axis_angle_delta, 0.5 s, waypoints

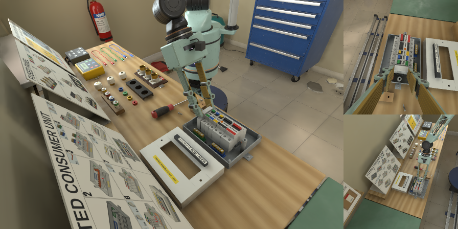R 783 301 90, 20 41 -89, 89 -45 -1, 43. Base. Camera 1275 465 534, -63 -39 -67, -44 89 -10

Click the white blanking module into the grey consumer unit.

position: 0.0 0.1 -0.7; rotation: -0.98 0.19 0.00 0.7; gripper: 3.0
base: 0.0 0.0 0.0
